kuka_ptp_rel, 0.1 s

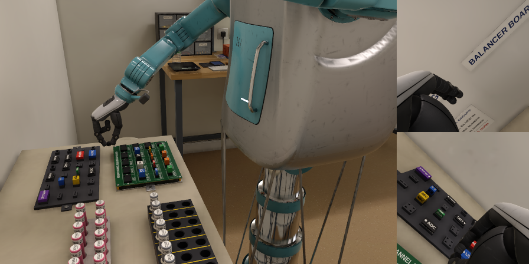R joints 39 56 -71 114 17 -60 71, 430 -252 78, 1 0 -100, 100 -1 1, 2, tips 15 35 124, 16 58 125, 7 45 62. L joints 99 -3 -56 72 48 -109 59, 517 -36 506, 0 0 -100, -100 0 0, 96, tips 15 12 123, 21 -106 124, 4 -106 125. Torso joints 444. Base. Camera 397 654 476, -23 -89 -39, -97 25 0

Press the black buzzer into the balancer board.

R: PTP_REL {A1 -2.63, A2 3.24, A3 0.03, A4 3.26, A5 -2.47, A6 0.68, A7 2.21}
R: GRIP(0.0)
L: PTP_REL {A1 -0.08, A2 0.05, A3 -0.01, A4 0.12, A5 -0.01, A6 -0.01, A7 0.05}
